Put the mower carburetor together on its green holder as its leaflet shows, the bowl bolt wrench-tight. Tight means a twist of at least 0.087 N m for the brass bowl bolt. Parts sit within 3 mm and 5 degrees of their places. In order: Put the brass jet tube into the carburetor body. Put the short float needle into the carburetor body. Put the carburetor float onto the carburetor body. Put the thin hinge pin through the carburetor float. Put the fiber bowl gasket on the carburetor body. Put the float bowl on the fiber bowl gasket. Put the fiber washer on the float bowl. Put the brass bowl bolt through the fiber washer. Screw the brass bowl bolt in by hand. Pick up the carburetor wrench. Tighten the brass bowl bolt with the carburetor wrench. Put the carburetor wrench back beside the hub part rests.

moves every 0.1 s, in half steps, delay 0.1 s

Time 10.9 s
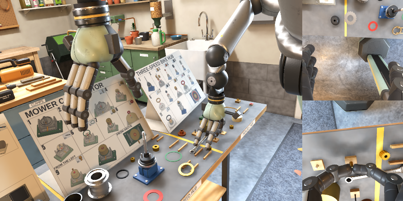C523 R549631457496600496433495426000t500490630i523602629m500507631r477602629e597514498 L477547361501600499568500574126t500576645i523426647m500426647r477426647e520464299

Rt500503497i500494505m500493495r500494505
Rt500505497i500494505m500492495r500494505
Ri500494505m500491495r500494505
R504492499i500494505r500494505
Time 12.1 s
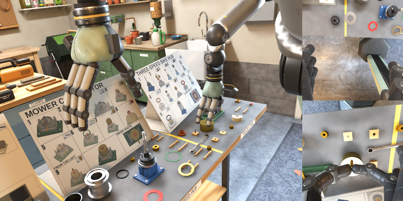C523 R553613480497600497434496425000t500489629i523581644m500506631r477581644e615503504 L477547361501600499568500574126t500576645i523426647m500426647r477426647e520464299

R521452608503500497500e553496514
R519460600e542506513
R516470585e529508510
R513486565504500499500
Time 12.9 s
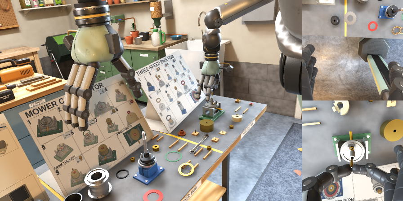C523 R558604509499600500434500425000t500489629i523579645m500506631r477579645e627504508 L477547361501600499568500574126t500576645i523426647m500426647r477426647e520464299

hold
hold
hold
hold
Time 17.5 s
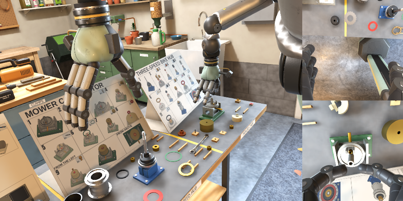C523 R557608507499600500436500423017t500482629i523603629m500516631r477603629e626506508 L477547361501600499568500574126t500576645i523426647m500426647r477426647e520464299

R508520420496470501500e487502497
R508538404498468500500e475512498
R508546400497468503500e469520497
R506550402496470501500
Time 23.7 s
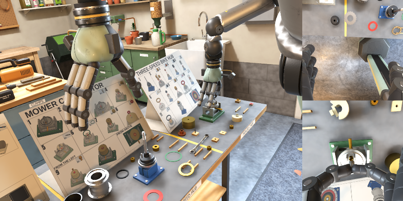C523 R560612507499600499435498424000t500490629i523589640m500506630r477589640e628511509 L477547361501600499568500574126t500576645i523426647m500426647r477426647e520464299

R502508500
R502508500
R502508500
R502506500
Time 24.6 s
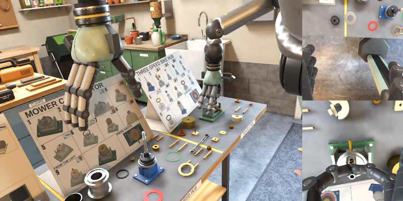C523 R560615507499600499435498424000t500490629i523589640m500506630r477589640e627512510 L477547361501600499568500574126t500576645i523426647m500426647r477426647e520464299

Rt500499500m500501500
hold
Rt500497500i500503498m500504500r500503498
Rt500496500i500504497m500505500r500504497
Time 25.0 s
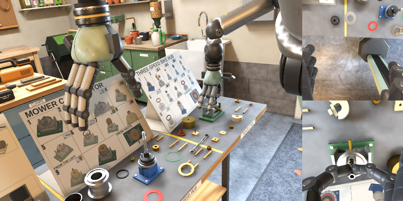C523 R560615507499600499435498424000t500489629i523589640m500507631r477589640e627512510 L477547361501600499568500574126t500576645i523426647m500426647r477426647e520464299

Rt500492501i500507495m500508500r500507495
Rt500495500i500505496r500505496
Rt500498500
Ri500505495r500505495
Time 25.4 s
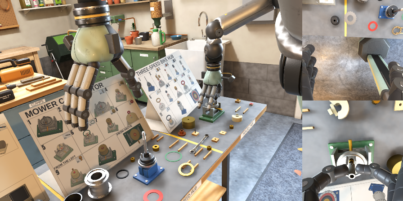C523 R560615507499600499435498424013t500483629i523594636m500514631r477594636e627512510 L477547361501600499568500574126t500576645i523426647m500426647r477426647e520464299

Ri500507494r500507494
Rr500507494
Ri500505496
Ri500502498
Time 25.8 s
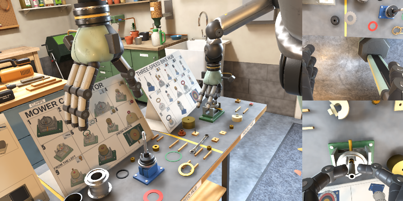C523 R560615507499600499435498424014t500483629i523601630m500515631r477601630e627512510 L477547361501600499568500574126t500576645i523426647m500426647r477426647e520464299

hold
R501492498t500497500m500503500
R501482498t500493500m500507500
R504474499500492500500t500490501m500510500
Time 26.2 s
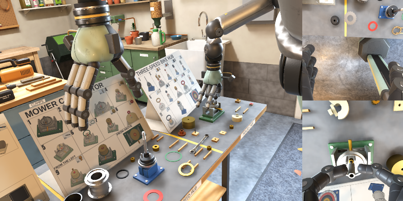C523 R560613507499600499435498424019t500481629i523602629m500518631r477602629e628511510 L477547361501600499568500574126t500576645i523426647m500426647r477426647e520464299

R505474497500478500500t500488501m500511500
R511478493500462500500t500488500m500512500
R517482492500446500500t500489503m500510504e507480496
R522490489500436500500m500507503e512480497
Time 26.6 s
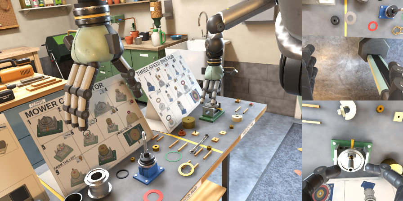C523 R562609506499600499459498409045t500468630i523602629m500531632r477602629e630508509 L477547361501600499568500574126t500576645i523426647m500426647r477426647e520464299

R525494486500430500500e512484497
R529498483500428500500e512486497
R529502483500428500500e512492499
R529506483500428500500e515502503
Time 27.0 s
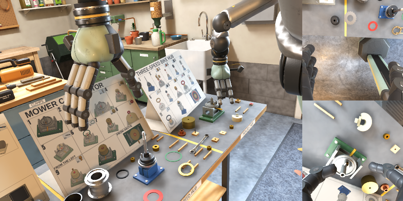C523 R567608502500600499513499401052t500464633i523602629m500534634r477602629e634504509 L477547361501600499568500574126t500576645i523426647m500426647r477426647e520464299

R531510483500428500500e520518506
R533512482500426500500
R531514483500428500500
R528518481500428500500e513518505
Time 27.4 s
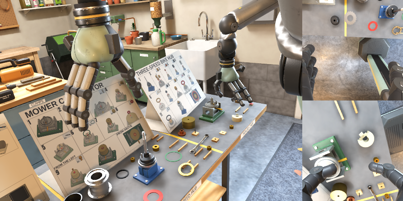C523 R574611499500600500563500423052t500464633i523602629m500534634r477602629e639507510 L477547361501600499568500574126t500576645i523426647m500426647r477426647e520464299

R528522481500426500500e516526507
R529524483500428500500
R527528485498432500500
R522530487498438500500e512528506
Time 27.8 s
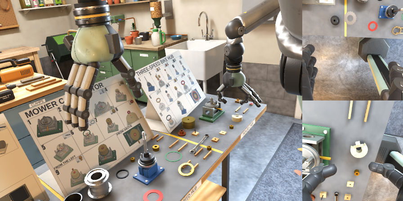C523 R579617495500600499594500467052t500464633i523602629m500534634r477602629e642511511 L477547361501600499568500574126t500576645i523426647m500426647r477426647e520464299

R516530490500448500500e508530506
R513528493500460500500
R507524494500470500500
R503516497500482500500e499518502
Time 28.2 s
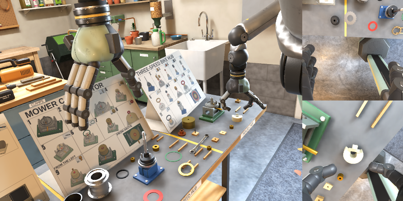C523 R582623494500600500600500499052t500464633i523602629m500534634r477602629e643516512 L477547361501600499568500574126t500576645i523426647m500426647r477426647e520464299

hold
hold
hold
hold
R502512501
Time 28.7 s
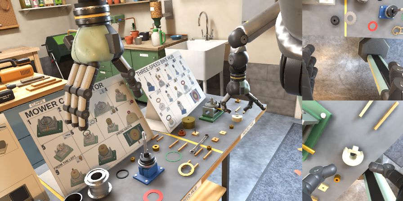C523 R582624494500600499600500502052t500464633i523602629m500534634r477602629e644518512 L477547361501600499568500574126t500576645i523426647m500426647r477426647e520464299

R503526503
R505532503e497528503
R502532501500502502500e503532503
R502528500e496528501
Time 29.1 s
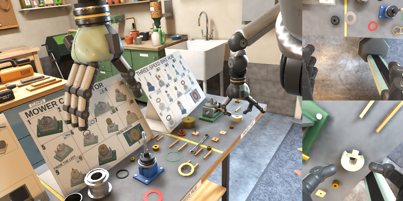C523 R582630495501600499600499502052t500464633i523602629m500534634r477602629e643523512 L477547361501600499568500574126t500576645i523426647m500426647r477426647e520464299

R501520498
hold
R502500500
hold
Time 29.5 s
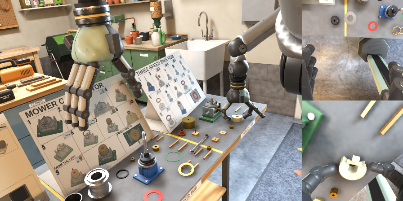C523 R582634495500600499600500501052t500464633i523602629m500534634r477602629e643525513 L477547361501600499568500574126t500576645i523426647m500426647r477426647e520464299

hold
Rt500504496m500496497
Rt500508496m500493497
Rt500510497m500490498
Rt500498501m500501500
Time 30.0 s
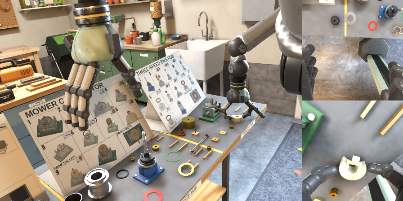C523 R582634495500600499600500501040t500470630i523602629m500528631r477602629e643525513 L477547361501600499568500574126t500576645i523426647m500426647r477426647e520464299

Rt500500499i500498502m500497498r500497502
Rt500502498i500495504m500494497r500494505
Rt500509497i500494505m500488496r500494505
Rt500508498i500494505r500494505
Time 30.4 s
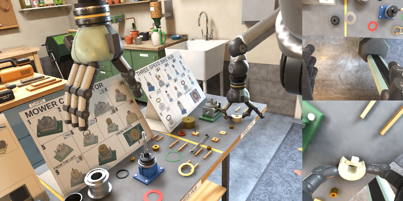C523 R582634495500600499600500501038t500470629i523598632m500526630r477598633e643525513 L477547361501600499568500574126t500576645i523426647m500426647r477426647e520464299

Ri500494505r500494505
Ri500493505r500493505
Ri500493504r500493504
R501494498i500493504r500493504
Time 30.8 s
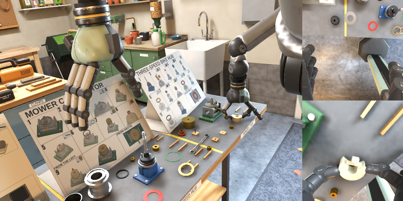C523 R582634495500600499600500501037t500471629i523590638m500526630r477590639e643525513 L477547361501600499568500574126t500576645i523426647m500426647r477426647e520464299

R501482498502502500500i500493504r500493504
R500466498502506500500i500493504r500493504
R495448495500514500500i500493503r500493504
R488432491498524500500i500494503r500494503
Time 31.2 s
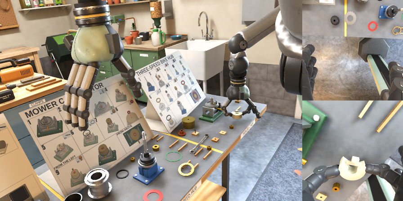C523 R581627494500600500600500495037t500471629i523582643m500526630r477582643e644522512 L477547361501600499568500574126t500576645i523426647m500426647r477426647e520464299

R480416486500532500500
R471406482500540500500e475448491
R461396480500548500500e468424487
R457394481500554498500e458414479
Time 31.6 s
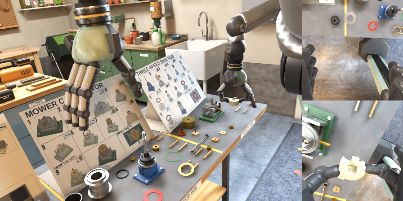C523 R575606491499600500594501466037t500471629i523579644m500526630r477578645e641510511 L477547361501600499567500574126t500576645i523426647m500426647r477426647e520464299

R454396486500560498500e461412474
R454402494500566500500e467422471
R456410504500570500500e470432470
R460424515500570500500e473444471
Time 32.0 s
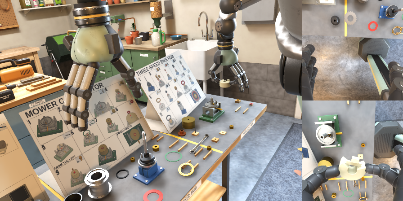C523 R565585489500600500566500425037t500471629i523579645m500526630r477578645e634493504 L477547361501600499568500574126t500576645i523426647m500426647r477426647e520464299

R467442526500570500500e478454474
R475464535500572500500e481470482
R482488545502572501500e482494494
R489522552502568501500e483520508
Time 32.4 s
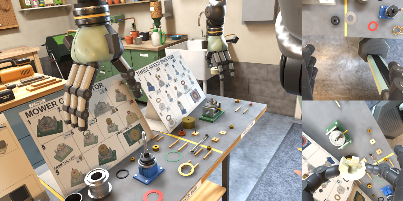C523 R558577497500600500518500402037t500471629i523579645m500526630r477578645e630486501 L477547361501600499568500574126t500576645i523426647m500426647r477426647e520464299

R494558555500564500500e484540518
R501584547500554500500e483556524
R504596534502540501500e488568527
R505592521502528501500e488560521
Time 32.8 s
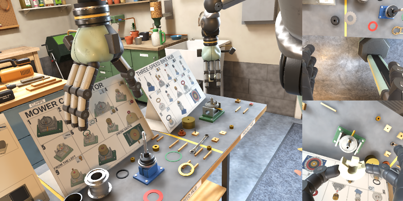C523 R557594507500600500476500403037t500471629i523579645m500526630r477578645e627498505 L477547361501600499568500574126t500576645i523426647m500426647r477426647e520464299

R507578511500518502500e489544513
R503560503500512502500
R502544500500508502500
R502524500
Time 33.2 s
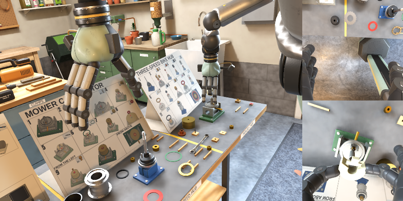C523 R557608509500600500466500406037t500471629i523579645m500526630r477578645e625506508 L477547361501600499568500574126t500576645i523426647m500426647r477426647e520464299

R502508500
hold
hold
R504500499500502500500
R502502500503504503500
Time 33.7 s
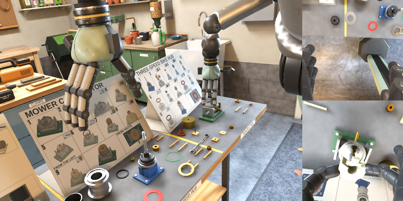C523 R557609509499600500465500406037t500471629i523579645m500526630r477578645e625506508 L477547361501600499568500574126t500576645i523426647m500426647r477426647e520464299

R500504498504506507500
R501506498
R502508500
R502510500
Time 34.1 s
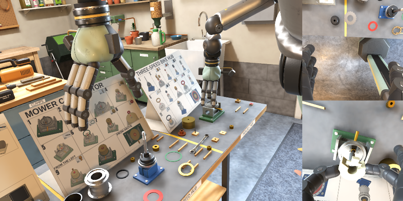C523 R557611509496600502462500407037t500471629i523579645m500526630r477578645e627508509 L477547361501600499568500574126t500576645i523426647m500426647r477426647e520464299

R502510500
R502510500
R502508500
R504508499
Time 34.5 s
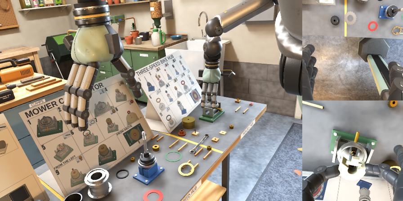C523 R557613509496600502462500407037t500471629i523579645m500526630r477578645e626509509 L477547361501600499568500574126t500576645i523426647m500426647r477426647e520464299

R504510499
R501510498
R501510498
hold
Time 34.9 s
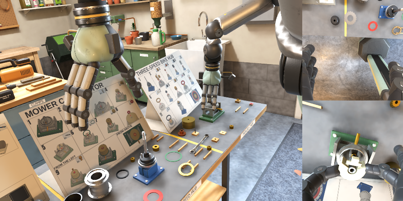C523 R557616509496600502462500407037t500471629i523579645m500526630r477578645e626510509 L477547361501600499568500574126t500576645i523426647m500426647r477426647e520464299

R502500500
hold
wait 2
R502500500
R502502500500498502500
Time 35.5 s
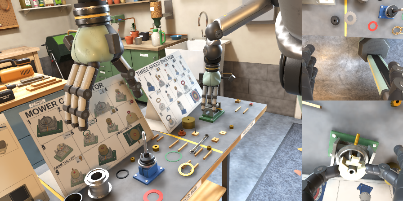C523 R557616509496600502462500407037t500471629i523579645m500526630r477578645e626511509 L477547361501600499568500574126t500576645i523426647m500426647r477426647e520464299

R502504500
R502506500
R502506500
R502506500
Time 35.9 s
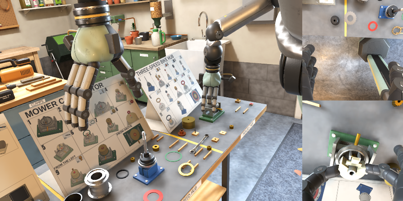C523 R557617509495600502463500407037t500471629i523579645m500526630r477578645e626511509 L477547361501600499568500574126t500576645i523426647m500426647r477426647e520464299

R502498500
hold
hold
hold
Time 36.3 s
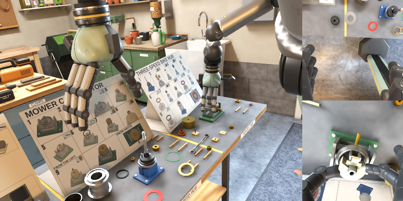C523 R557617509496600502463500407037t500471629i523579645m500526630r477578645e626511509 L477547361501600499568500574126t500576645i523426647m500426647r477426647e520464299

hold
hold
R501498498500502500500
R501500498
R501502498502502501500
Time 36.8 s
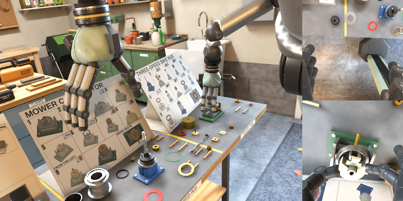C523 R557617509496600502462500407037t500471629i523579645m500526630r477578645e626511509 L477547361501600499568500574126t500576645i523426647m500426647r477426647e520464299

R502502500
R504502499
R501504498
R501504498
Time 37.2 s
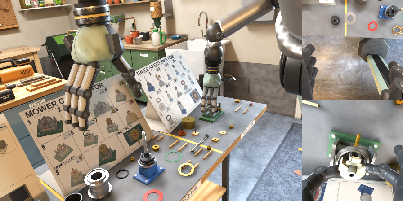C523 R557618509495600503462501408037t500471629i523579645m500526630r477578645e626512509 L477547361501600499568500574126t500576645i523426647m500426647r477426647e520464299

hold
hold
Rt500503499m500495499
Rt500501500m500499500
Rt500499500m500501500
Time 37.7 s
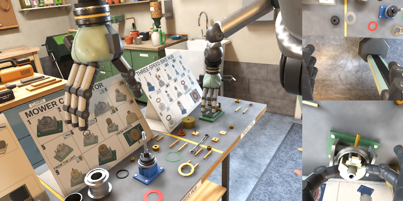C523 R557618509495600503462501408038t500471629i523579645m500526630r477578645e626512509 L477547361501600499568500574126t500576645i523426647m500426647r477426647e520464299

hold
Rt500499500m500501500
Rt500499500m500501500
Rt500495501m500505500
R502498500t500493503i500511494m500506503r500512494
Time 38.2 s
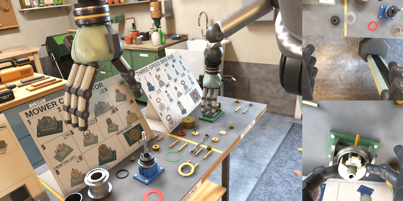C523 R557619509495600503462501408043t500468629i523579645m500529630r477578645e626512509 L477547361501600499568500574126t500576645i523426647m500426647r477426647e520464299

Rt500495502i500517490r500514492
Rt500498501i500516490r500517489
R502494500i500513491r500512491
R502484500i500508494r500510492
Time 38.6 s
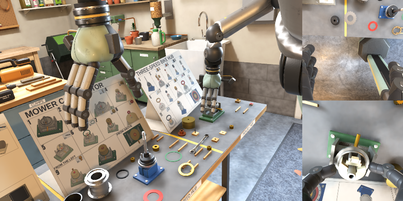C523 R557618509495600503462501408052t500464632i523596634m500534633r477595635e626512509 L477547361501600499568500574126t500576645i523426647m500426647r477426647e520464299

R502474500i500506495r500507495
R502468500
R501472498
Ri500501499
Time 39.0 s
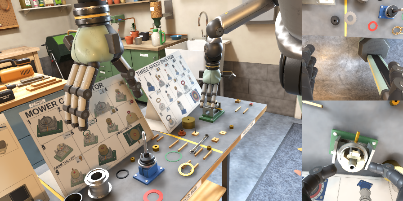C523 R557612509495600503462501408052t500464631i523602630m500534633r477602629e628509509 L477547361501600499568500574126t500576645i523426647m500426647r477426647e520464299

hold
R502500500
hold
R501494498t500503498m500497498
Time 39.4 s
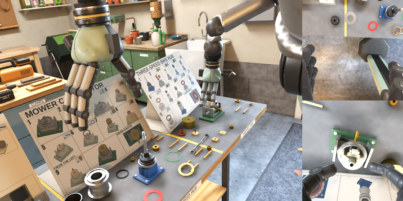C523 R557612509495600503462501408052t500464631i523602629m500534633r477602630e628509509 L477547361501600499568500574126t500576645i523426647m500426647r477426647e520464299

R501484494500496500500t500507498m500493498r500500499
R494478485499488502500t500510498m500490498
R483478471499480506500t500510499m500490499r500501499
R471488453500474508500m500490499
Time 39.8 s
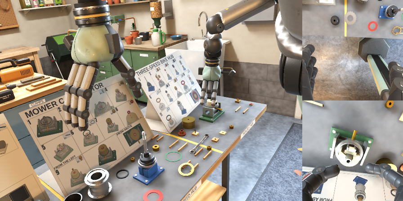C523 R555608506493600502470500405034t500473629i523602629m500525631r477602629e628507509 L477547361501600499568500574126t500576645i523426647m500426647r477426647e520464299

R461504437500468508500t500506500m500495500e472496494
R454518426498464509500t500503500m500495500e457504492
R448530418498462511500m500496500e453514492
R450538415496464511500t500502500e449524491
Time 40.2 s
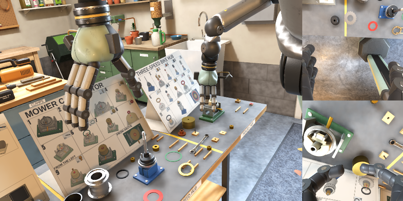C523 R544612490486599498496498400023t500477629i523602629m500518631r477603629e620508507 L477547361501600499568500574126t500576645i523426647m500426647r477426647e520464299

R453540421496464511500t500503500e448528489
R458538434496468509500t500504500e455526490
R467534444496472509500t500501499i500500501m500497499r500499501
R476528458496476507500t500501499i500501500m500499500r500500501
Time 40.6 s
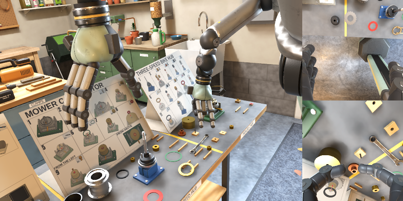C523 R534621475480598492521496402018t500480629i523602629m500516630r477603629e609514505 L477547361501600499568500574126t500576645i523426647m500426647r477426647e520464299

R485522473497480505500
R492512483497486505500t500502500m500501500
R499504494
R502500500m500501500r500501499
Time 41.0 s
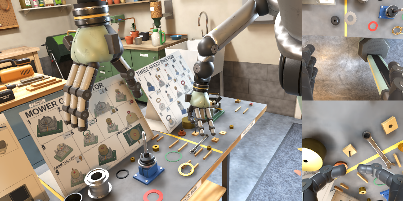C523 R532624471479597487532495405016t500481629i523602630m500515630r477602630e607517504 L477547361501600499568500574126t500576645i523426647m500426647r477426647e520464299

hold
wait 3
R504498501
hold
hold
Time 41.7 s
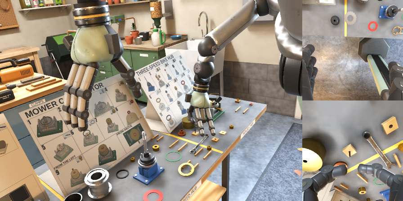C523 R532624471479597487532495405016t500482629i523602630m500516630r477601630e607517504 L477547361501600499568500574126t500576645i523426647m500426647r477426647e520464299

R502498501
hold
R502500500
R504508501
R504516501500498500500
R504518501
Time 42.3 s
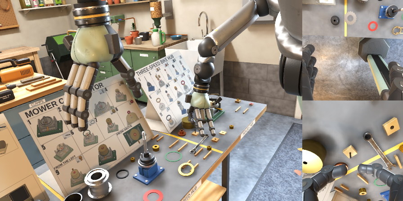C523 R532626471479597487532495405016t500482629i523602630m500516630r477601630e607518504 L477547361501600499568500574126t500576645i523426647m500426647r477426647e520464299

R504520501
R502516501
R502512501
R504506499
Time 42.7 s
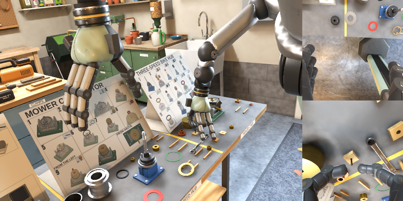C523 R532630471479597487532495405016t500482629i523602630m500516630r477601630e606520504 L477547361501600499568500574126t500576645i523426647m500426647r477426647e520464299

hold
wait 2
Rt500503500m500497500
Rt500505500m500495500
hold
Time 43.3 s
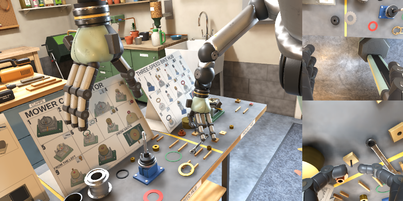C523 R532630471479597487532495406014t500483629i523602630m500515630r477601630e606521504 L477547361501600499568500574126t500576645i523426647m500426647r477426647e520464299

Rt500504500m500495500
Rt500504500m500495500
Rt500504500m500495500
Rt500504500m500495500
